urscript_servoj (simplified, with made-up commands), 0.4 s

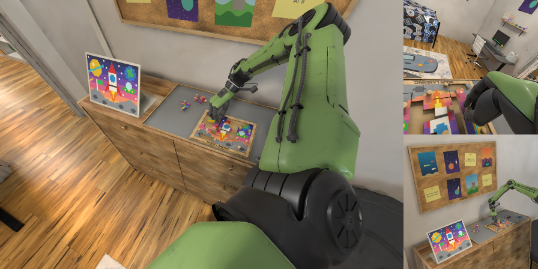R joints -52 121 78 60 61, 430 -417 74, -6 7 -100, 25 97 6, 5, tips 15 37 124, 24 56 126, 6 57 125, -10 40 63. Torso joints 769. Base. Head -40 52. Camera 107 -48 568, 47 -39 -79, -64 -77 0
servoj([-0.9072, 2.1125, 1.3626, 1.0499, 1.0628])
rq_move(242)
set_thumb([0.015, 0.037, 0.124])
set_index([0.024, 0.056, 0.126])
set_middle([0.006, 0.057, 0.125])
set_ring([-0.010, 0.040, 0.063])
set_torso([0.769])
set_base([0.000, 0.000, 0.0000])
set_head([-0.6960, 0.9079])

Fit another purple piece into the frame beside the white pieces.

servoj([-0.9382, 2.1135, 1.4089, 0.9341, 1.0401])
rq_move(255)
set_thumb([0.016, 0.040, 0.124])
set_index([0.023, 0.054, 0.125])
set_middle([0.006, 0.056, 0.125])
set_base([0.000, 0.000, -0.0001])
